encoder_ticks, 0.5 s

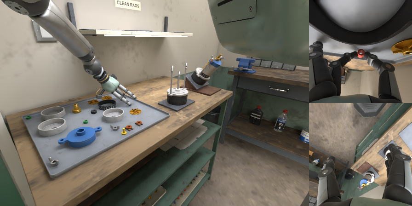R joints 140 36 -123 120 -70 34 79, 449 -183 363, 0 0 -100, 0 100 0, 126, tips 0 -75 145, 23 74 147, 0 74 147, -23 74 147. L joints 72 57 -107 69 -24 20 -21, 647 386 23, 41 -42 -81, 66 75 -5, 13, tips 0 17 145, 23 -91 138, 0 -13 145, -23 -91 138. Torso joints 832. Base. Camera -153 219 343, 92 -2 -40, -2 -100 2
3645,2457,650,3418,1254,2430,2945,126,0,-75,145,23,74,147,0,74,147,-23,74,147,2868,2697,830,2830,1771,2273,1813,13,0,17,145,23,-91,138,0,-13,145,-23,-91,138,832,0,0,2048

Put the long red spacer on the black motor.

3646,2458,650,3419,1254,2430,2945,126,0,-75,145,23,74,147,0,74,147,-23,74,147,2884,2721,832,2860,1752,2269,1815,0,0,14,144,23,-88,140,0,-11,145,-23,-88,140,832,0,0,2048
